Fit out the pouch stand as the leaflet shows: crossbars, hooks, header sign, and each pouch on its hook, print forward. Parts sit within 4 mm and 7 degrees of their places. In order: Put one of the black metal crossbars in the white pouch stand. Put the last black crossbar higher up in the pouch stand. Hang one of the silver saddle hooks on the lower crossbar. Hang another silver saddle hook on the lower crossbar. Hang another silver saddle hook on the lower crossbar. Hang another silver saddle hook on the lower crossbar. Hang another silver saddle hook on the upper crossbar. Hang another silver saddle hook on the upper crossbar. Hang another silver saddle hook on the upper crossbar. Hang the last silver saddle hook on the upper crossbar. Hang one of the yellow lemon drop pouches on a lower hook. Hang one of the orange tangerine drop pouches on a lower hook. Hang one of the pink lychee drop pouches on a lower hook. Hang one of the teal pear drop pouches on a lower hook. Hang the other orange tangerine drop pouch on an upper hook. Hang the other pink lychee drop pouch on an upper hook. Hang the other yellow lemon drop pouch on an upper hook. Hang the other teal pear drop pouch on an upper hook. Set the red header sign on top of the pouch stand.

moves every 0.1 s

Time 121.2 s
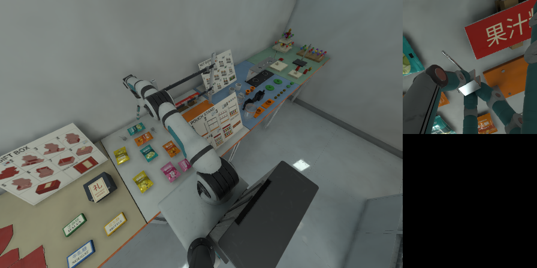C555 R409678428517598504583488446012t500487646i601467640m508512646r493512646l401468641e462591349

R536445511500488493500
R537447514497492500500
R539448515495495506500
R541449516495497511500
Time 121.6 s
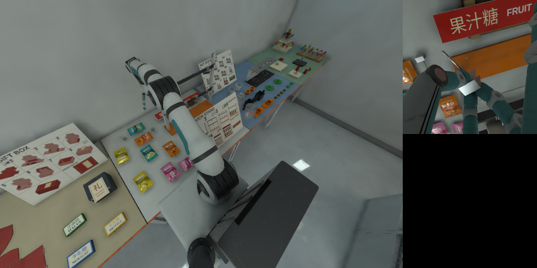C555 R424655434518598504589485458012t500487646i601467640m508512646r493512646l406469643e471576349

R541449515496498514500
R541450515497497516500
R542450514498495516500
R543451513499492516500m495488493r505486491l501501500
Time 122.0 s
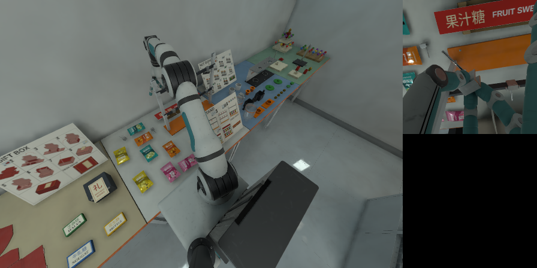C555 R441634440495600500593504463012t500487646i600467640m508512646r493512646l406469643e486562348

R544453511502488516500
R545459508505480515500t500516490r505486492l502501501
R544465504508473512500l503501502
R537475501510468506500
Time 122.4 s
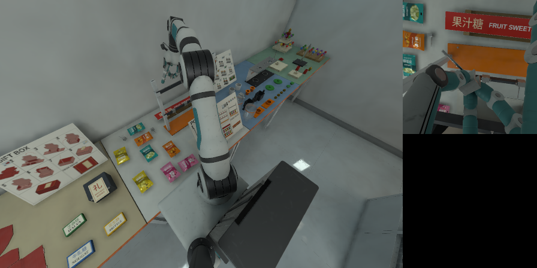C555 R459616444474597501596526491011t500487646i600467640m508512645r493511646l408470644e500553344

R530483500511466502500
R525488499511465499500i499500501m496488493l500500499
R523490498512465498500
R522491498512465497500l500500499
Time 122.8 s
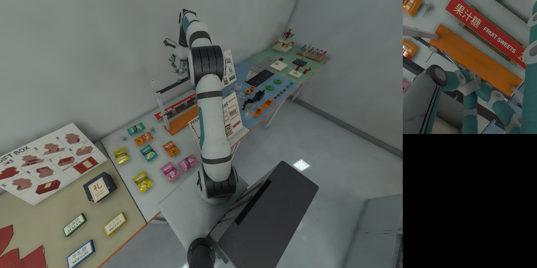C555 R469611444472596503589525537011t500487646i600467640m508512645r493512646l410471645e505550341

R521492498512465496500l501500500
R521493499512465496500
R521493499511465495500
R520493498511465494500
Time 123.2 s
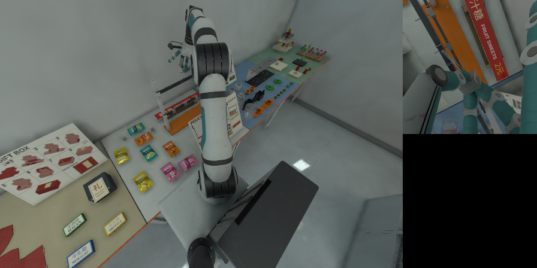C555 R479608444475597507553508584011t500486646i598468641m508512645r493512646l411471644e508547339

R519494498511465494500
R519494498510465494500
R519495499510465494500
R519496500510465493500r504485491
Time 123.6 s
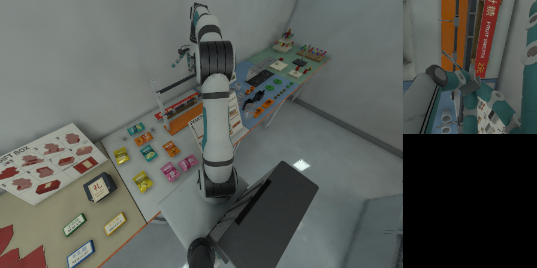C555 R487606444479597510504491599011t500486646i598468641m508512645r493512646l411471644e510545336

R519496500509465492500
R516498501509465492500
R514501503508466492500
R508507506507470493500m497488494r504486492
